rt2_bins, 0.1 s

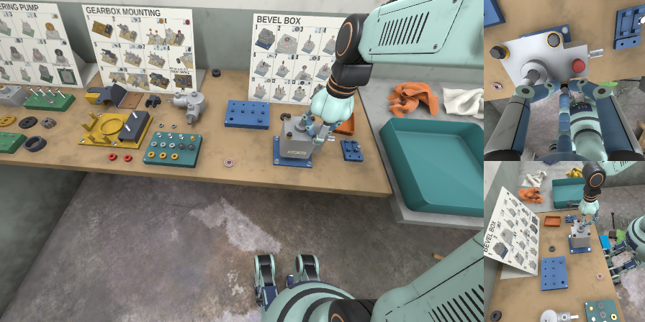R 396 -2 142, 0 1 -100, -73 -68 0, 16, tips 0 -16 147, 14 8 146, -14 8 147. Camera 48 210 560, 53 0 -85, 0 -100 0

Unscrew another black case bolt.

0 128 128 128 128 128 127 226 128 128 128 128 128 128 128 128 128
